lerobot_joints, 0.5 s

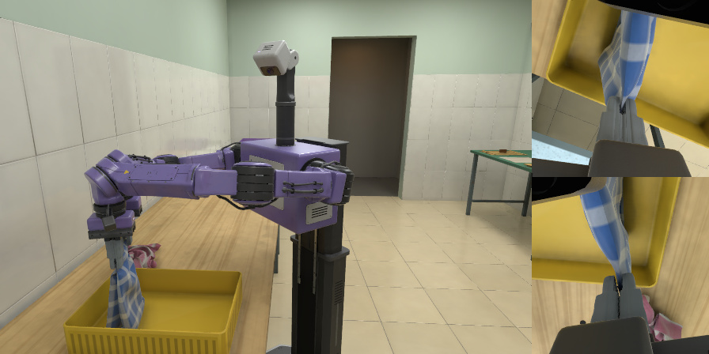R joints 85 19 107 76 -51 -131 36, 561 -60 219, -1 0 -100, 92 -39 -1, 6. L joints 102 13 79 59 -41 -108 -33, 609 63 220, 0 0 -100, -92 39 0, 4. Torso joints 735. Base. Camera 730 892 616, -54 -80 -24, -83 56 -1
{"right_j1.pos": 85.0, "right_j2.pos": 18.7, "right_j3.pos": 106.8, "right_j4.pos": 75.8, "right_j5.pos": -50.6, "right_j6.pos": -130.7, "right_j7.pos": 35.7, "right_grip.pos": 7, "left_j1.pos": 102.2, "left_j2.pos": 12.6, "left_j3.pos": 79.1, "left_j4.pos": 59.3, "left_j5.pos": -40.9, "left_j6.pos": -108.1, "left_j7.pos": -32.6, "left_grip.pos": 4, "t1.pos": 734.9, "forward.pos": 0.0, "left.pos": 0.0, "turn_left.pos": 0.0}

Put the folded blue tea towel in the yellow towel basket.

{"right_j1.pos": 82.3, "right_j2.pos": 18.7, "right_j3.pos": 106.9, "right_j4.pos": 80.4, "right_j5.pos": -53.0, "right_j6.pos": -129.6, "right_j7.pos": 39.6, "right_grip.pos": 6, "left_j1.pos": 100.7, "left_j2.pos": 17.7, "left_j3.pos": 79.8, "left_j4.pos": 67.2, "left_j5.pos": -44.3, "left_j6.pos": -106.0, "left_j7.pos": -31.6, "left_grip.pos": 5, "t1.pos": 738.0, "forward.pos": 0.0, "left.pos": 0.0, "turn_left.pos": 0.0}
